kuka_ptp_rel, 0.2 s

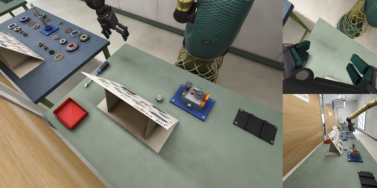R joints 159 -3 -36 103 11 -77 -42, 562 -480 194, -25 11 -96, -3 99 12, 112. Torso joints 407. Base. Camera 1113 -22 674, -44 -29 -85, -43 90 -8

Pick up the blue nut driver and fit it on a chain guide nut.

PTP_REL {A1 -0.33, A2 3.28, A3 3.82, A4 -0.40, A5 -3.94, A6 -0.30, A7 3.61}
GRIP(112.0)
